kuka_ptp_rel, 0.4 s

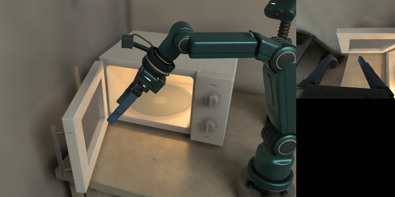R joints -25 9 79 -7 54 -163, 382 109 278, 59 17 -79, 19 -98 -7, 80. Camera 128 616 641, 28 -81 -51, -95 -33 -1

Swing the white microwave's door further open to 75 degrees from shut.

END
